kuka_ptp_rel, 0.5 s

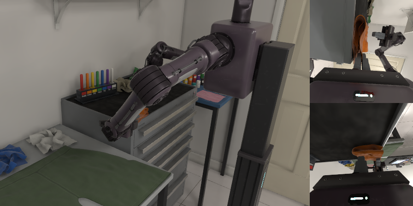R joints 50 20 -54 93 -72 -14 50, 459 101 1030, 0 67 -74, -100 0 0, 0. L joints 38 81 -88 100 4 57 -46, 377 216 990, 18 -97 -15, 3 -15 99, 3. Torso joints 839. Base. Camera -286 1139 1545, 49 -78 -39, -83 -55 7

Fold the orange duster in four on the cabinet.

R: PTP_REL {A1 2.53, A2 -5.69, A3 -1.70, A4 -3.40, A5 0.37, A6 -2.00, A7 1.58}
L: PTP_REL {A1 0.01, A2 0.02, A3 0.00, A4 0.06, A5 -0.03, A6 -0.05, A7 -0.02}
L: GRIP(0.0)
